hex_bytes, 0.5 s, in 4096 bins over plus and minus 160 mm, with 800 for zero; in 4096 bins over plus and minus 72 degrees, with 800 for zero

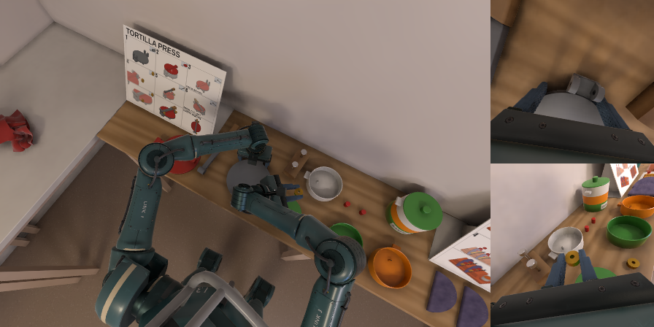R 184 807 219, 86 47 20, 23 0 -97, 25. L 48 902 366, 0 100 2, 97 0 -24, 91. Base. Camera 923, 2 93 37, 100 -2 0

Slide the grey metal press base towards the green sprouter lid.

800800800800800800FFF8517FC68C8008008002E9800800800
